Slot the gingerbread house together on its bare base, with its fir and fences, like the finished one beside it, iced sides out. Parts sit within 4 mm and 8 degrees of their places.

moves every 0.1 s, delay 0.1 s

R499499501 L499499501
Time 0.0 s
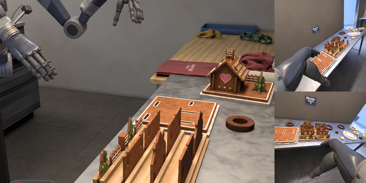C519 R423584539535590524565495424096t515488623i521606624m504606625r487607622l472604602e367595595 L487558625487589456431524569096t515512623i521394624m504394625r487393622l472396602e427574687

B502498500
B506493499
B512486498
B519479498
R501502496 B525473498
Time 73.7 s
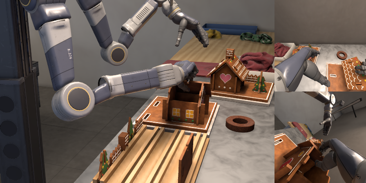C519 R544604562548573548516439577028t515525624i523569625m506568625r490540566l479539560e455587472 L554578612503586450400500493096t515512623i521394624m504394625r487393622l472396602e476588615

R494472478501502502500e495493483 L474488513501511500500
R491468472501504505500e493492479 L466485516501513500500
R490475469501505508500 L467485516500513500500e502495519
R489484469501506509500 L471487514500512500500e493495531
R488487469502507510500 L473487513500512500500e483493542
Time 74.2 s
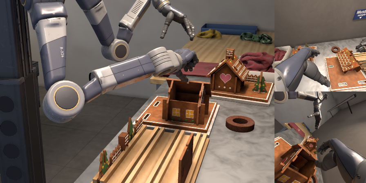C519 R540591548545577546526439575029t515525624i524569626m506569625r490540566l479539560e451584463 L539572620493587451401500515096t515512623i521394624m504394625r487393622l472396602e477587621

R486487464502509512500 L472488514500512500500e476490547
R485486459502510514500 L472488515499511501500e474488544
R484486457503510515500 L476491511499509501500e479489533
R484486456503510515500 L484493507500506500500e486492520
R485487456503510515500 L492496503500503500500e493496510
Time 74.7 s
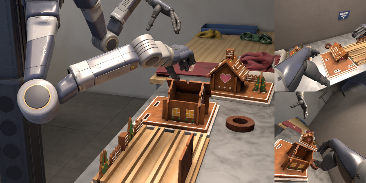C519 R531584526533584543554446564029t515525624i524569626m506569625r490540566l479539560e438581456 L525566627483587453406500534096t515512623i521394624m504394625r487393622l472396602e465582643

R485488457502510514500
R485487458502510514500
R485487457502511515500
R484487458503511515500e485482484
R484487458503510515500e486480483
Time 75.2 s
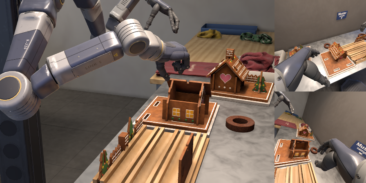C519 R522577502518589543579461548029t515525624i524569626m506569625r490540566l479539560e427574449 L524565628482587454406500535096t515512623i521394624m504394625r487393622l472396602e463581646

R485488457502510515500e488479484
R485488456502510514500e488479485
R484487456503510514500e488478486
R484487456503510514500e490477487
R485488459502509513500e492478488
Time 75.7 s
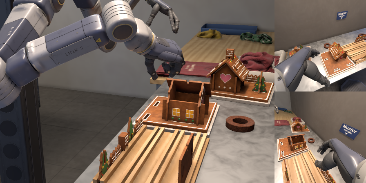C519 R513570478502589546594483529029t515525624i524569626m506569625r490540566l479539560e419563440 L524565627482587453406500535096t515512623i521394624m504394625r487393622l472396602e464581646

R487490464502508512500e494480490
R490492472501506509500e496484492
R493495481500504506500e497489495
R496497491500502503500
hold
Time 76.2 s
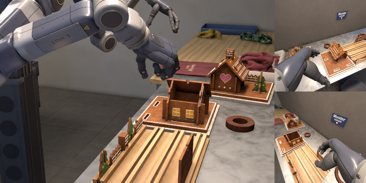C519 R507565462492587549599500516029t515525624i524569626m506569625r490540566l479539560e415554436 L524565627482587454406500535096t515512623i521394624m504394625r487393622l472396602e463581646

R499500501500500500500
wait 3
R499500501
R499500502 L499500501
hold
hold
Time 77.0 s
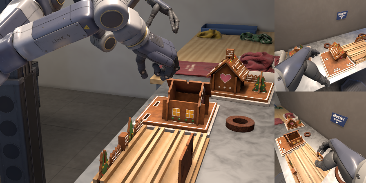C519 R507566463492587549599500516029t515525624i524569626m506569625r490540566l479539560e415553436 L524565628482587454406500535096t515512623i521394624m504394625r487393622l472396602e463581646

hold
B499502499
B497510496
B495521491
B492531486
B490541482
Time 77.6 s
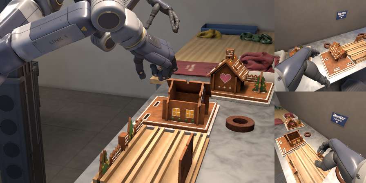C519 R505566465493586550599500515029t515525624i524569626m506569625r490540566l479539560e413553440 L524565629482587454407500537096t515512623i521394624m504394625r487393622l472396602e464581650

B488549479
B486555476
B485559474
B485561472
B485562472
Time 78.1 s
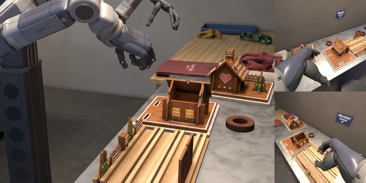C519 R494566488497587550600500506029t515525624i524569626m506569625r490540566l479539560e399553470 L526565650478587456410500544096t515512623i521394624m504394625r487393622l472396602e468580674

B485561473
B486558475
B487553476
B488547479
B490538483
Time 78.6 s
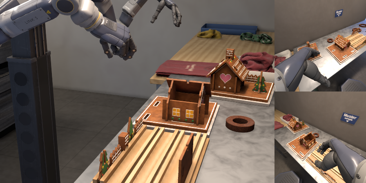C519 R483565515502587550600500496029t515525624i524569626m506569625r490540566l479539560e387553506 L532566673473587458415500553096t515512623i521394624m504394625r487393622l472396602e477580702

B493529487
B495519491
B497508496
hold
hold
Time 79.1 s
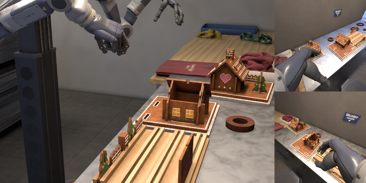C519 R479565527504587549600500492029t515525624i524569626m506569625r490540566l479539560e383553522 L535566683471587459418500557096t515512623i521394624m504394625r487393622l472396602e481580714

hold
hold
hold
hold
hold
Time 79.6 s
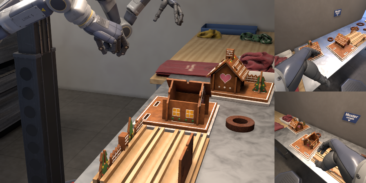C519 R478566526504587550600500492029t515525624i524569626m506569625r490540566l479539560e383553522 L535565681471587459418500557096t515512623i521394624m504394625r487393622l472396602e481581714

hold
R504504497497501501500 L505503494500497500500e498500501
R511508494492501501500 L513507488500493500500e495501503
R518512492488501502500 L521512482500489500500e493501503
R522515490485502503500 L528515477500486500500e496503497
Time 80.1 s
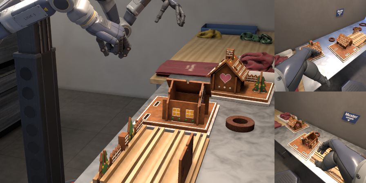C519 R481568524504589545600500491029t515525624i524569626m506569625r490540566l479539560e384552521 L538567679473587458415500553096t515512623i521394624m504394625r487393622l472396602e480581715

R524516488483503503500 L531517473500485499500e501506488
R524517488482503503500 L531517471500484499500e503508485
R524517488482503503500 L528515474500485499500
R523517489483503503500 L524513478500487499500
R523516490483503503500 L517510484499490499500
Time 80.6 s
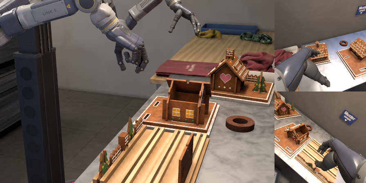C519 R494578516498599515599504486029t515525624i524569626m506569625r490540566l479539560e394547514 L555576664486587452404499528096t515512623i521394624m504394625r487393622l472396602e480583710

R523516490482502503500 L511506490499494499500
R522517490482502503500 L505503496500497500500
R522517490482503503500e530494494
R523517489482503503500e532494495
R523517489483503503500 L499499501
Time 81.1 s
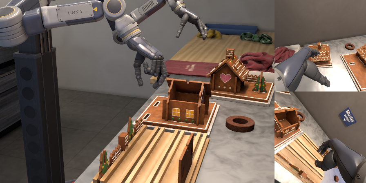C519 R507587508491598482598505479029t515525624i524569626m506569625r490540566l479539560e409544509 L561579659491587451402500517096t515512623i521394624m504394625r487393622l472396602e481584707

R522518489483503503500
R522518489482502503500
R523519489482502503500
R523520489483502503500
R523520488483502503500e539504511
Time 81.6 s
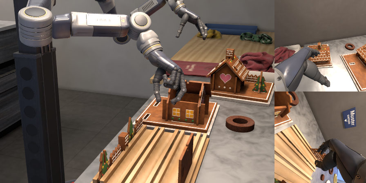C519 R520597500483586452596504473029t515525624i524569626m506569625r490540566l479539560e428545510 L561579659491587451402500517096t515512623i521394624m504394625r487393622l472396602e481584707

R523522487482503504500e540504514
R523524485482503504500
R523525485483502503500
R519525485485502502500
R514524485488502502500
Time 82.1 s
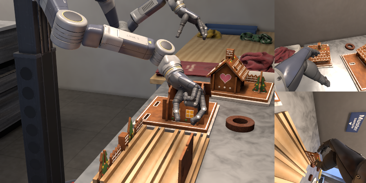C519 R534609491474564428595502467029t515525624i524569626m506569625r490540566l479539560e450549518 L561579659491587451402500517096t515512623i521394624m504394625r487393622l472396602e481584707

R507519488493501501500
R499513491
R497506494
R497502497500500500500
R498500500
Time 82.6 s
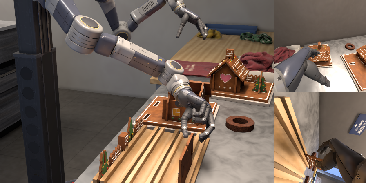C519 R538618485471554421594500466029t515525624i524569626m506569625r490540566l479539560e457553525 L561579659491587451402500517096t515512623i521394624m504394625r487393622l472396602e481584707

hold
R499500499t500504500i500495500m500496500
R497504493t500505500i500494500m500495500
R494508487t500505500m500495500
R493510484500499500500t500503499i500498499m500498499
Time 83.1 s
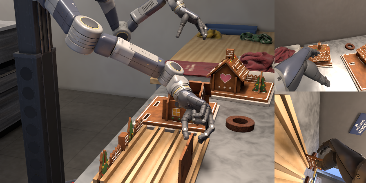C519 R537619484471554421594500466022t515528624i524565626m506566625r490540566l479539560e457554526 L561579659491587451402500517096t515512623i521394624m504394625r487393622l472396602e481584707

R494508486t500509498i500495499m500496499r500501498l500500498
R496504492t500501500i500498500m500499500r500501500l500500499e502499501
Rt500505499i500496499m500497499r500500498l500500499
Rt500496501i500502500m500501500r500500501l500500501
Rm500501501
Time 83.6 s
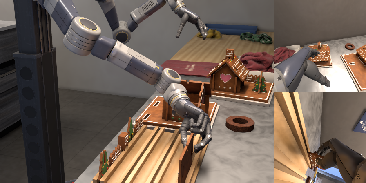C519 R535622478472554421594500466012t515534623i524560625m506561625r490540565l479539559e456554525 L561579659491587451402500518096t515512623i521394624m504394625r487393622l472396602e481584707

Ri500503501
hold
hold
R499498500
hold
hold
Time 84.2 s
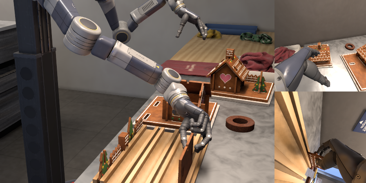C519 R535622478472554421594500466017t515531624i524563626m506563626r490540566l478539560e456554525 L561579659491587451402500517096t515512623i521394624m504394625r487393622l472396602e481584707

hold
Rt501511498i498492497m499492496
Rt501512498
Rt501512498i498492497m499492496
Rt501512497i499492497m499492496
Rt501514496i499492497
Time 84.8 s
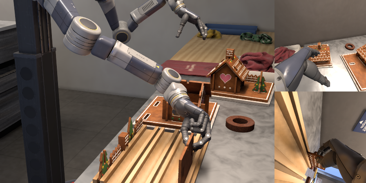C519 R535622478472554421594500466003t516538624i522556623m505556623r490540566l478539560e456554525 L561579659491587451402500517096t515512623i521394624m504394625r487393622l472396602e481584707

Rt502517494m500492496
Ri499492497
Rt502516494
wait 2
R499494500
R499488500
R499483500
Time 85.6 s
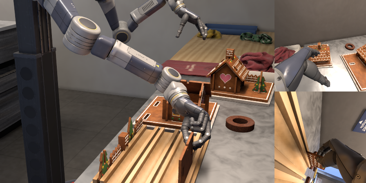C519 R535621478472554421594500467002t516539624i521556623m504556623r490540566l478539560e456554525 L561579659491587451402500517096t515512623i521394624m504394625r487393622l472396602e481584707

R498480501
R498476501
R499475500
R499480500
R499485500e501491496
